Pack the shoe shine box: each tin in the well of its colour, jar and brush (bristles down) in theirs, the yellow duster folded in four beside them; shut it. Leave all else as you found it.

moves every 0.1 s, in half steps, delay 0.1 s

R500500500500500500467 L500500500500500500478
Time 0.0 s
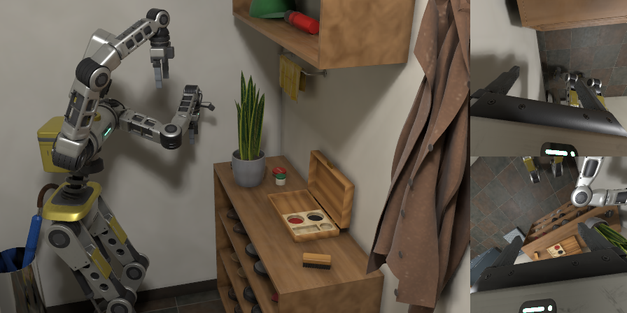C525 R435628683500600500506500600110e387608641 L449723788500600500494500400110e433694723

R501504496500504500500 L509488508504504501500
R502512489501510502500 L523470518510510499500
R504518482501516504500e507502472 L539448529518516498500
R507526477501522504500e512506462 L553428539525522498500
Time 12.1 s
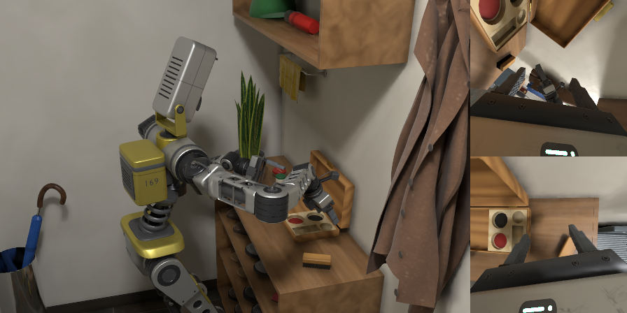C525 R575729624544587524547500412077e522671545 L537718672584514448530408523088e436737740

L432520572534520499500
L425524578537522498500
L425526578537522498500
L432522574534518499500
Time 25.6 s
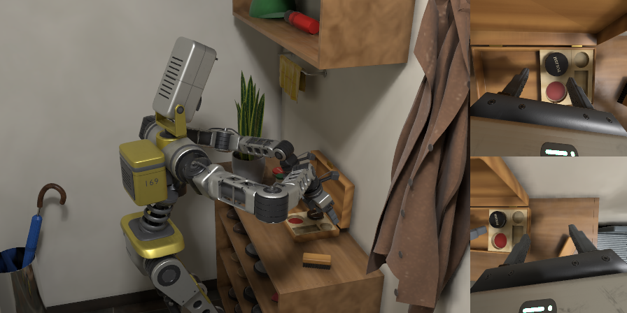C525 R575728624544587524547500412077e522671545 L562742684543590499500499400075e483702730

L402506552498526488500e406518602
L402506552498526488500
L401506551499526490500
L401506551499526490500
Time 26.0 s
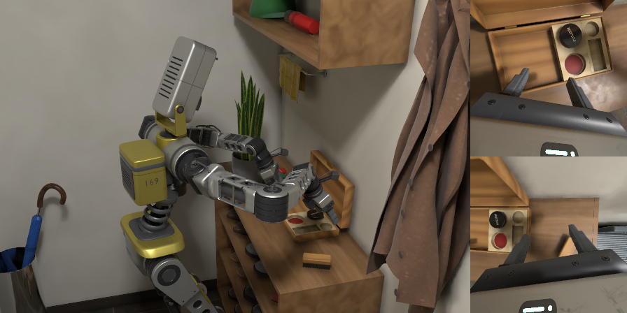C525 R575728624544587524547500412077e522671545 L540743695550586489480499402075e463706752

L401506551499526490500
L401506551499528490500
L401504551498528488500
L403504550496526489500
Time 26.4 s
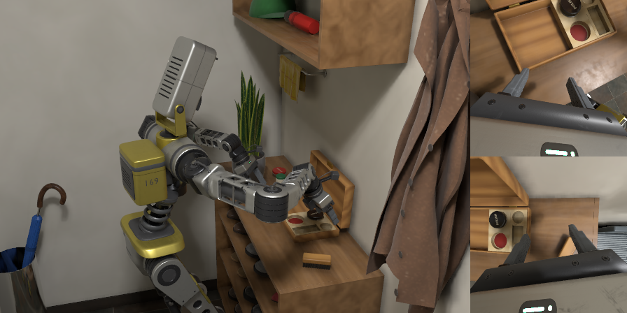C525 R575729624544587524547500412077e522671545 L519744706554581478461501408075e436705766

L416504544497522491500
L434502535499518492500
L459502522501510496500
L484502510
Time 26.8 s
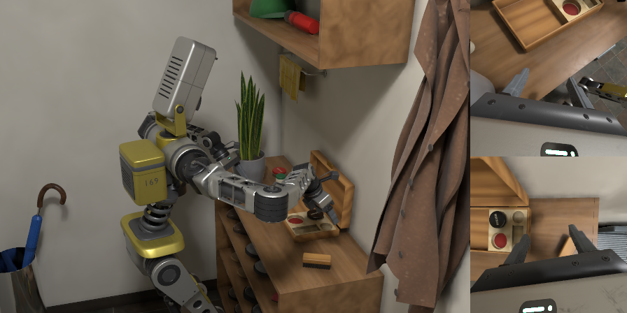C525 R575728624544587524547500412077e522671545 L501744715556577468447503415075e409695771

hold
hold
L500500500
B500500504
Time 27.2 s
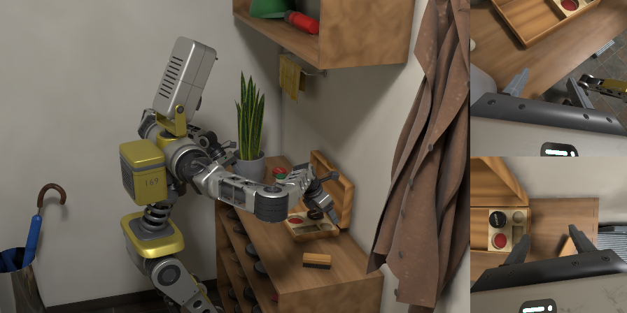C525 R575728624544587524547500412077e522671545 L499744717556576467446504416075e407693770

B500500514
B500500528
R501500502 L499500503 B500500541
B500500553
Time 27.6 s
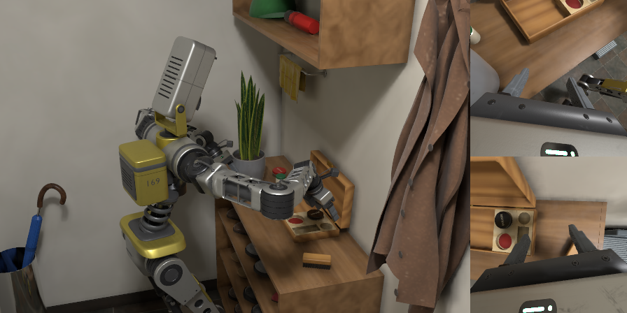C525 R576729632543587527552500415077e526671549 L495744720557576471451504413075e401693769

R499500503 B500500562
B500500569
B500500573
B500500574
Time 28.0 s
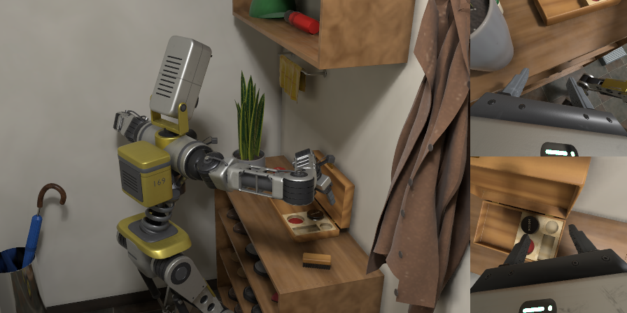C525 R575729660537587534568500426077e542671567 L479744730562576482468504405075e379693761

R500500500 B500500572
B500500568
B500500561
B500500551
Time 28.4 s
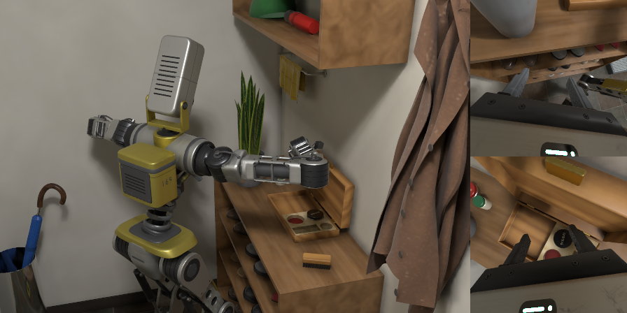C525 R569729689529587541582500442077e556671592 L459744738564576496489504401075e355693746

B500500539
B500500525
R501500497 B500500512
L502500499
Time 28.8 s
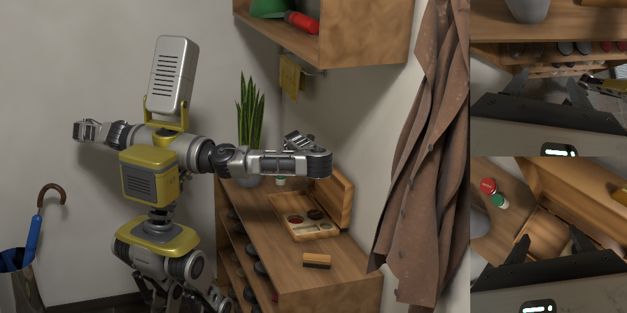C525 R563729703524587544587500451077e561671608 L450744740565576502499504400075e343693735

R501500497
hold
hold
hold
R494510519500496500500
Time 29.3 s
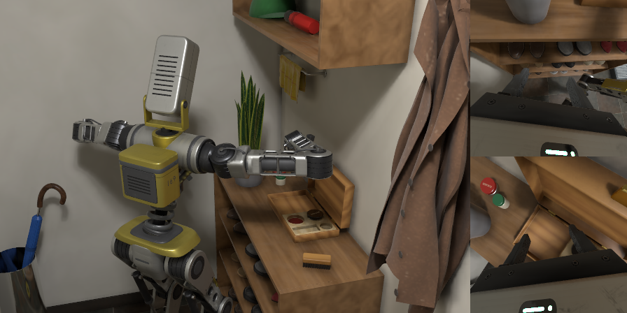C525 R564729702524587544587500451077e561671608 L450744740564576502499504400075e343693735

R486522541502490499500
R480534564504484499500
R474542579504480499500
R471544588504478499500
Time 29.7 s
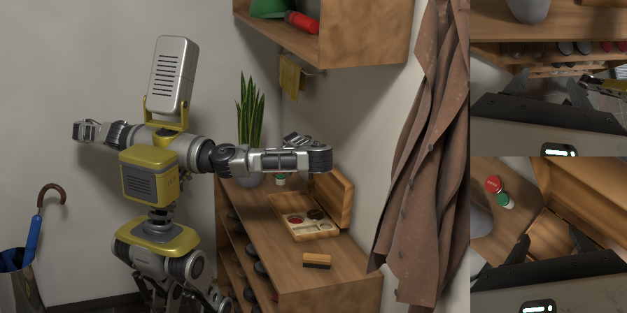C525 R561733710521586547590500457077e563669616 L450744740564576502499504400075e343693735

R470542593504476499500
R473536594504476499500e494498595
R476532597504476499500e487500597
R479524600504474499500
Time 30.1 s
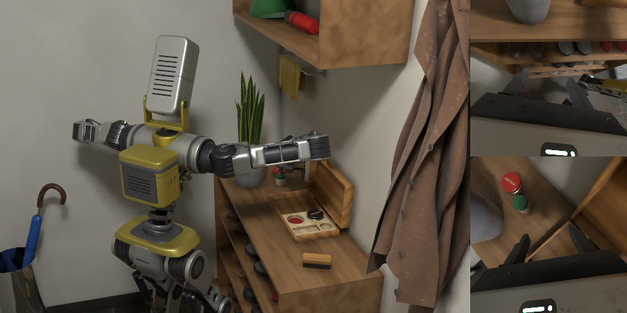C525 R555742730514585551596501473077e563668637 L450744740564576502499504400075e343693735

R480518602502474499500
R482510601500474500500
R484506603499474498500
R487504604501474497500
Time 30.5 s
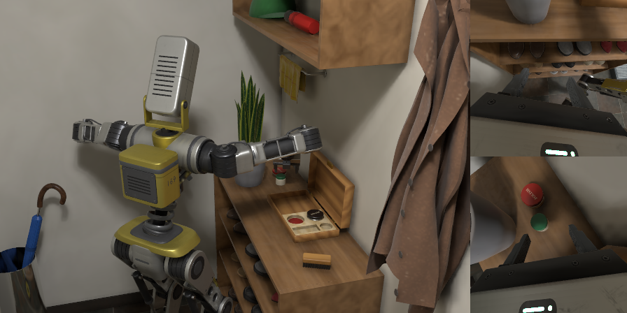C525 R550747752504584554600500492077e558671657 L450744740564576502499504400075e343693735

R485506600502474499500
R486510589500478500500
R489516573500482500500
R493522549500488500500
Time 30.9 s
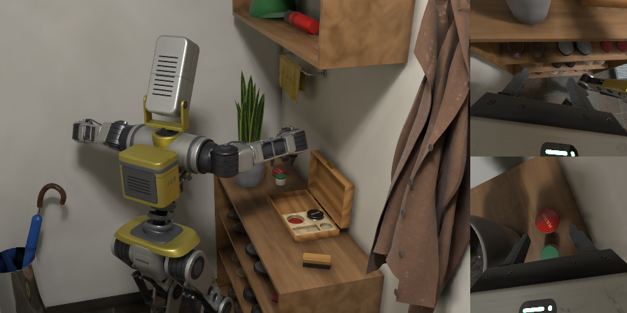C525 R547748773494584553599500511077e548681675 L450744740564576502499504400075e343693735

R498524524500494500500
R501520510
R501516504502498499500
R501512502
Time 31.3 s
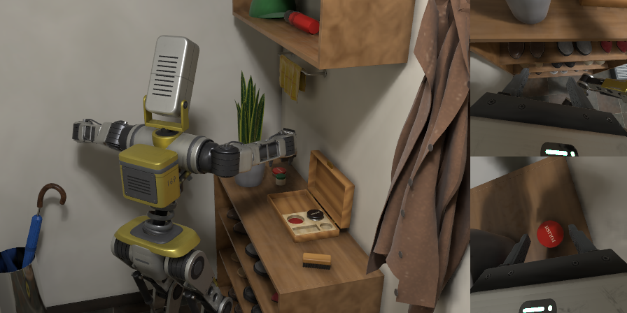C525 R546753780491585553599500517077e540688682 L450744740564576502499504400075e343693735

R501506502
R500502500
hold
hold
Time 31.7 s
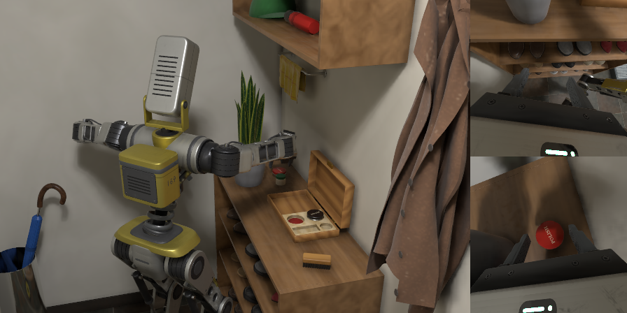C525 R546755780490584553598500517077e539689682 L450744740564576502499504400075e343693735

hold
R501512502
R499524503
R497528503
R499524504
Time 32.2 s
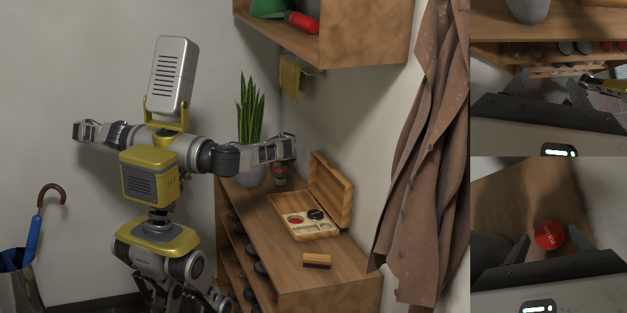C525 R546757780491584553598500518077e538691683 L450744740564576502499504400075e343693735

R501516502
hold
hold
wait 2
R500500500500500500473
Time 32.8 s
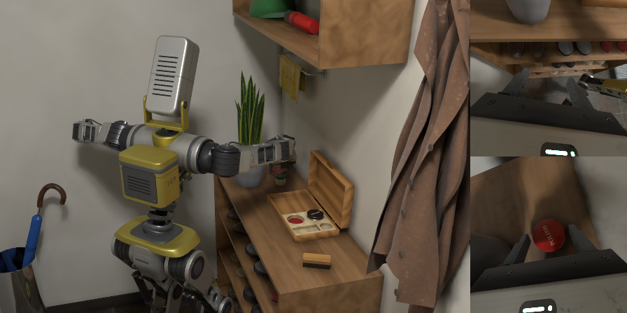C525 R546761781490584553598500518077e536693684 L450744740564576502499504400075e343693735

hold
R500500500
hold
R500486500
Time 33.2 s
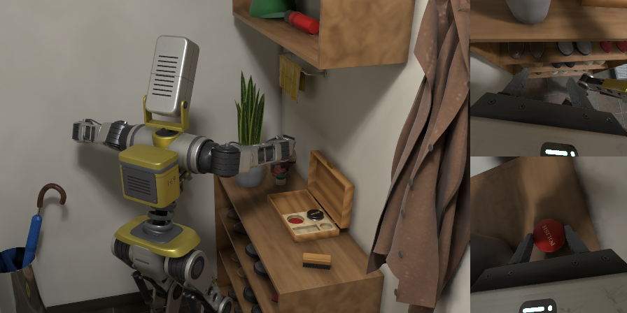C525 R546761781490584553598500517061e536693684 L450744740564576502499504400075e343693735

R500462500
R502436489500504500500
R504422467500510500500
R509434440500516500500
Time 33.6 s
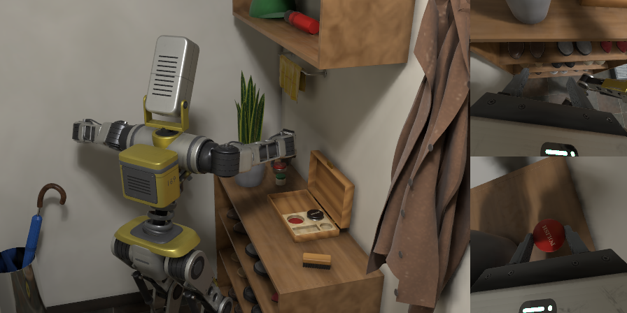C525 R546753780491584553599500516061e540688682 L450744740564576502499504400075e343693735

R511466416500522500500
R512492399500526500500e555436418
R509500391499528503500
R510498387499532503500
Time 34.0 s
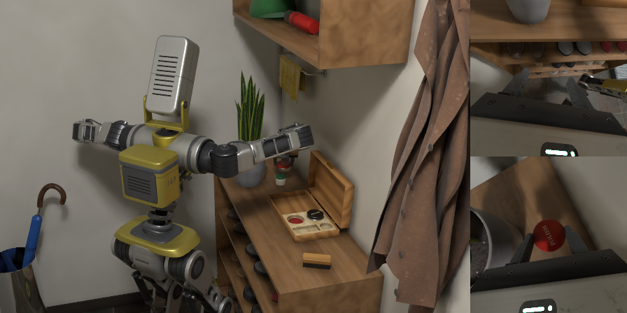C525 R549744760502584555600499498061e554673666 L450744740564576502499504400075e343693735

R509498385501538502500e537488405
R512498386501542502500e532508407
R513498390498550501500
R513496394498556501500
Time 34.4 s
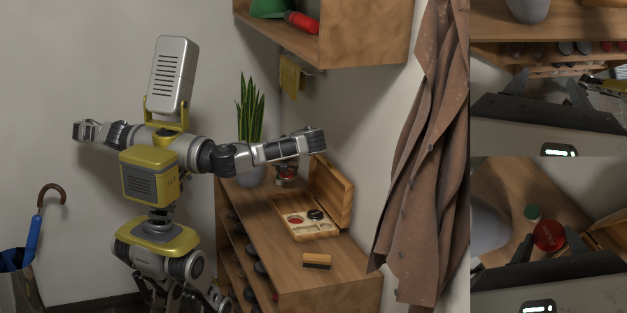C525 R551744739514584553597500474061e561668646 L450744740564576502499504400075e343693735

R511494401500558500500
R509496408500558500500
R507498415498558501500
R506498418498558501500e501502483
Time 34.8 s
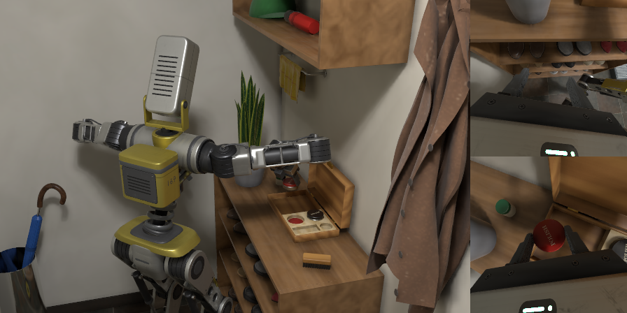C525 R553742717534584543578501437061e564671633 L450744740564576502499504400075e343693735

R506498418497558499500e500500487
R508496417497558499500e500502487
R506498418498558501500e501502485
R503496416498560501500
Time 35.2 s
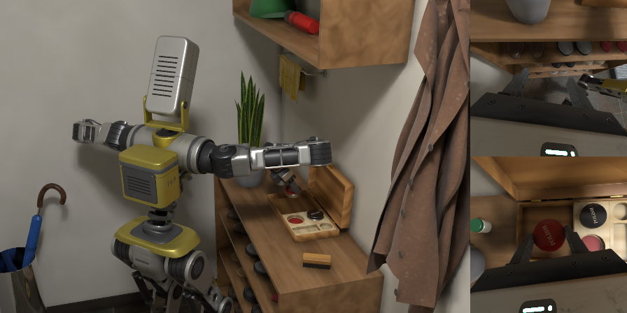C525 R554741697550584522540501408061e564671628 L450744740565576502499504400075e343693735

R503498415498560501500
R501502417498556501500
R501514422498554501500
R500528437497546499500
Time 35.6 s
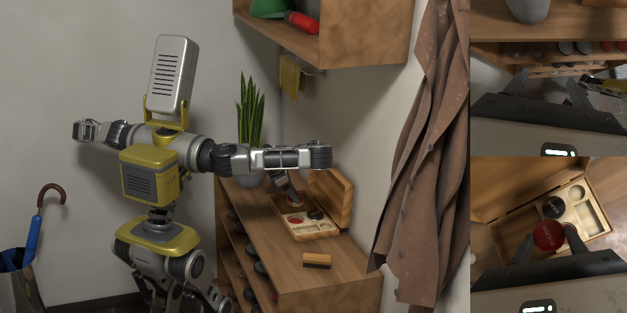C525 R554742679554584499498501400061e564673624 L450744740564576502499504400075e343693735

R500536462499528498500
R499536485500510500500
R501528496
R500520500
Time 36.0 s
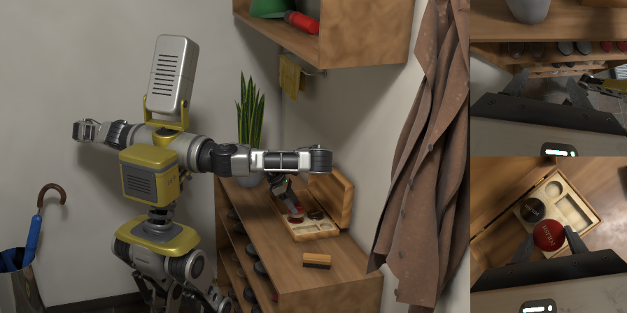C525 R554749672553584489480500402061e564676623 L450744740564576502499504400075e343693735

R500512500500500500500
R500506500
hold
hold
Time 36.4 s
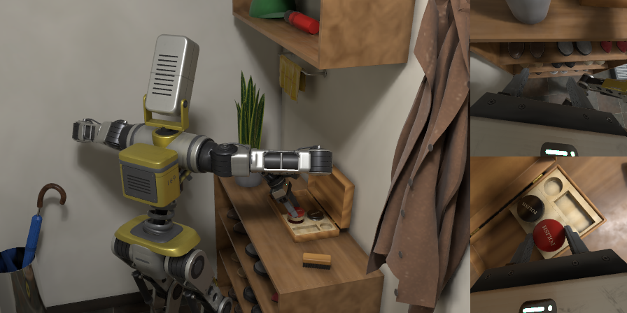C525 R554751672553584489480500402061e564677624 L450744740564576502499504400075e343693735

hold
R500502500
R499508498
R499512496
R499510498
R500510500
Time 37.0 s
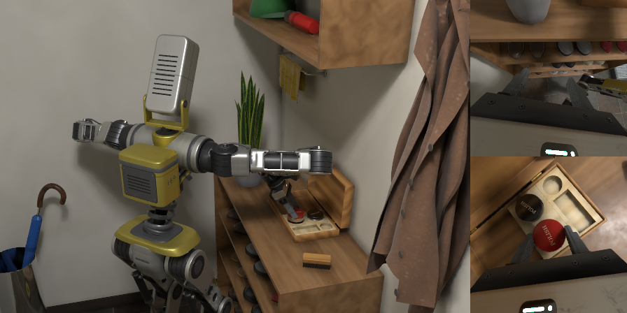C525 R554753671553584489480500402061e564678624 L450744740564576502499504400075e343693735

R500512500
R498512501
R498510501
R500506500
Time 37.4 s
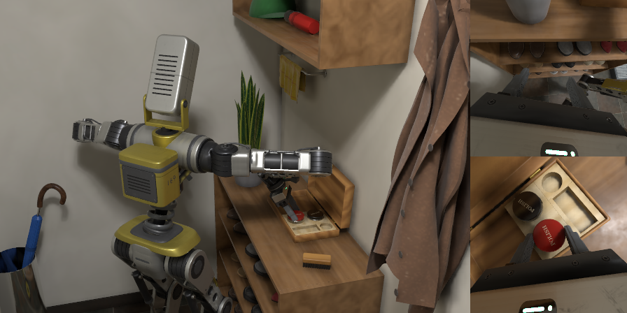C525 R554755671553584489480500402061e564679625 L450744740564576502499504400075e343693735

hold
hold
hold
R500502500
R500506500
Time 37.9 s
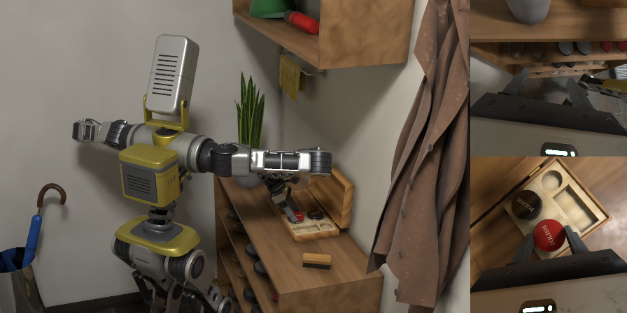C525 R554756671553584489480500402061e564679625 L450744740564576502499504400075e343693735

R500506500
R500504500
hold
hold
R500500500500500500500
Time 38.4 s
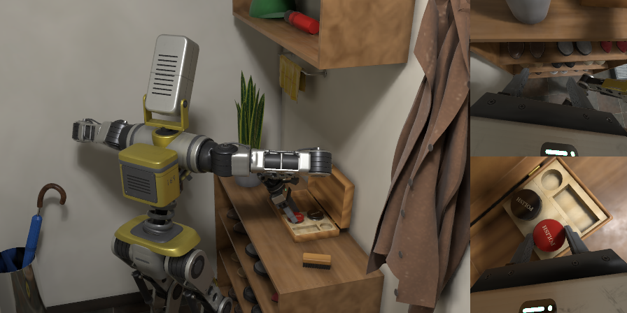C525 R554757671553584489480499402061e564679626 L450744740564576502499504400075e343693735

hold
hold
hold
R500500500500500500513
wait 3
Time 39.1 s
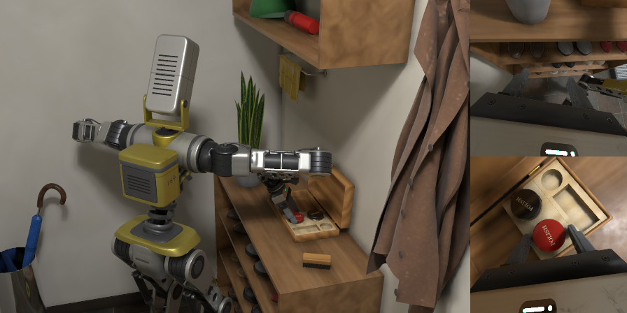C525 R554757671553584489480499402074e564679626 L450744740564576502499504400075e343693735

R500494500
R500474500
R501454508501494502500
R501444535501478502500
R504448562499462503500
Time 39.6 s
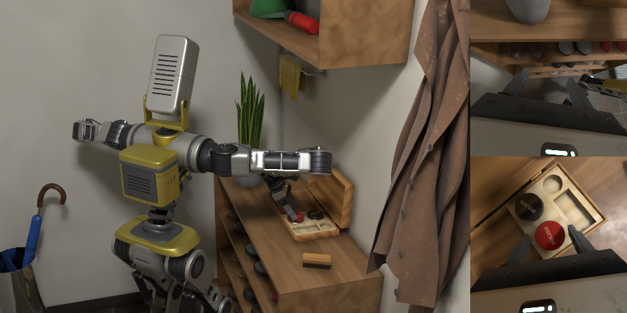C525 R554752672553584490482500402074e564678624 L450744740564576502499504400075e343693735

R506468580499452504500
R506488587499446504500e500484523
R505496589499444504500
R504498587499444504500
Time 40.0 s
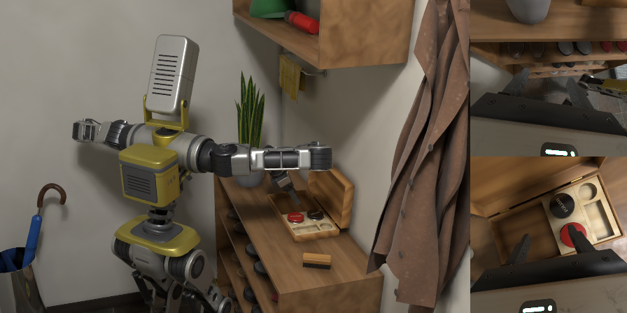C525 R555744688551586507516499401074e564674626 L450744740564576502499504400075e343693735

R502500588499446504500
R498500587499446503500
R494500589501444502500e498492530
R492500589501444502500e498490530
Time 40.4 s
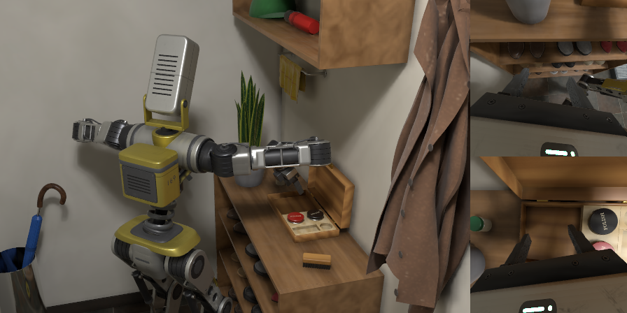C525 R556744707541587525554499416074e564672632 L450744740564576502499504400075e343692735

R490500588501444502500e495492540
R486502589501444502500
R483504588502444499500
R480506589502444499500
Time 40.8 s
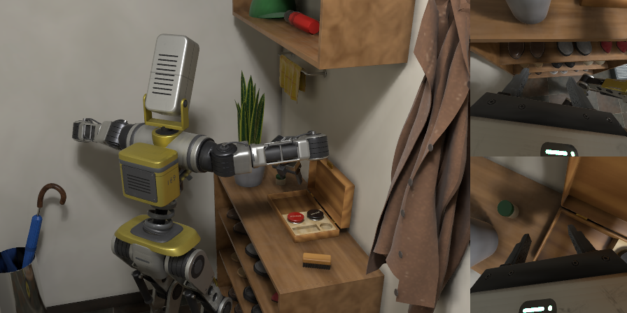C525 R554744726526588540583500445074e563671641 L450744740564576502499504400075e343692735

R478504590502444499500
R477504588504446499500
R478506584504448499500
R481510574502452499500
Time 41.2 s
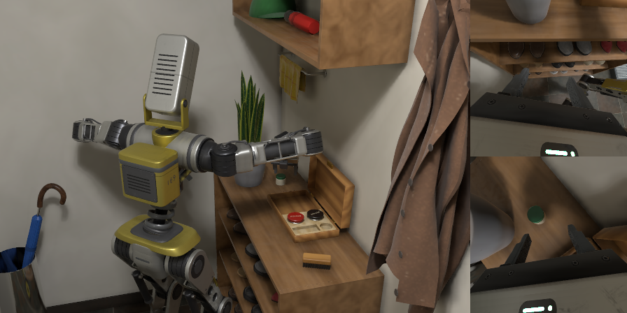C525 R549746746508587548599500483074e560672653 L450744740564576502499504400075e343692735

R486516553502466499500
R492522532502478499500
R496520514
R499516504499496498500
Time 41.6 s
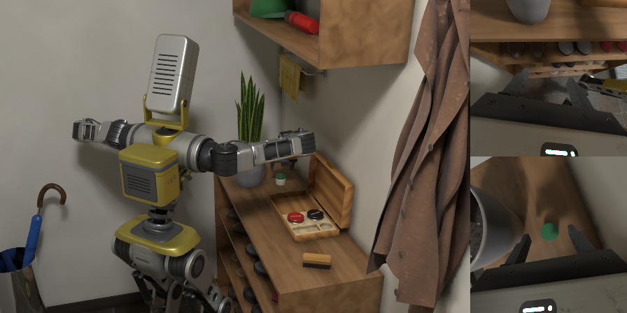C525 R546749758495587550600500509074e555678663 L450744740564576502499504400075e343692735

R499510503
R500508500
hold
hold
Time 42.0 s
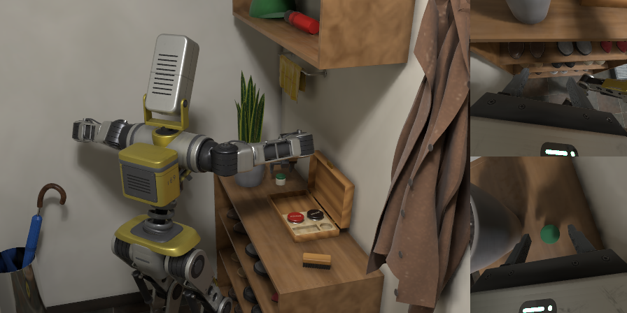C525 R546751759495587550599500511074e555679664 L450744740564576502499504400075e343692735

hold
R501512502
R501524504
R499530504
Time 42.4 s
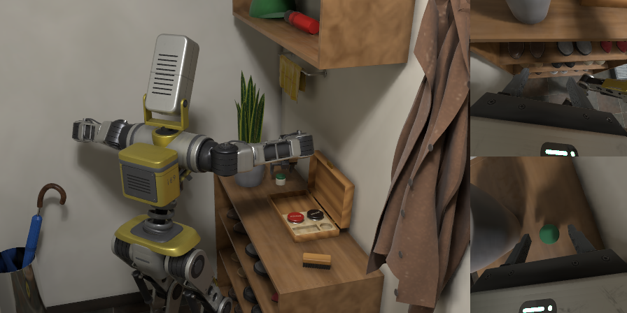C525 R546753759495587550599500511074e555680664 L450744740564576502499504400075e343692735

R501526504
R501518502
R500506500
hold
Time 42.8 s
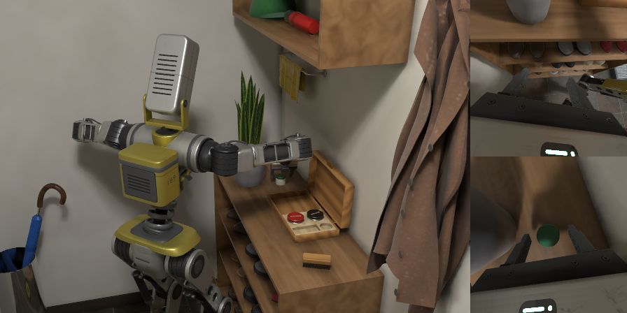C525 R546758760495587550599500511074e553683666 L450744740564576502499504400075e343692735

hold
R500500500500500500460
R500500500500500500460
R500500500500500500470
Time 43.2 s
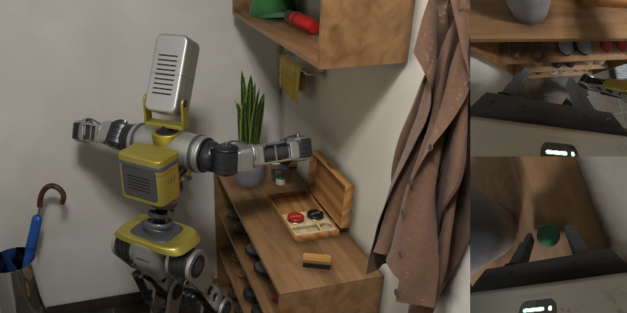C525 R546758760495587550599500511047e554683666 L450744740564576502499504400075e343692735

hold
R500496500
R500474500
R503450497500502500500e509468489
R507430478500512500500e519450470
